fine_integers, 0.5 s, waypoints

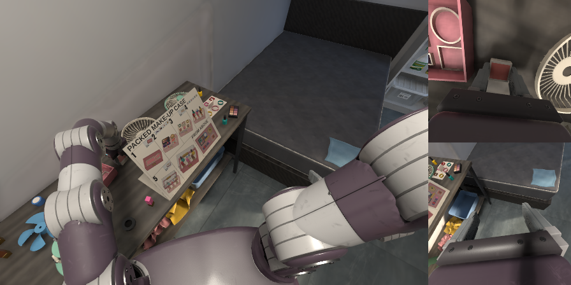R 212 -425 262, 71 -27 -65, -35 -94 0, 94. L 604 309 36, 11 14 -98, 78 -62 0, 43. Base. Head -12 51. Camera 16 -16 789, 61 -13 -78, -22 -98 0
21192,-42490,26205,26746,-4830,12401,9400,60390,30900,3587,-27529,-13300,-2441,4281,0,0,0,-2171,8988

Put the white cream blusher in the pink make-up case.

21189,-42498,26203,26740,-4831,12417,9400,60386,30920,4958,-27532,-13301,-2426,3304,22,-15,-7,-2171,8988
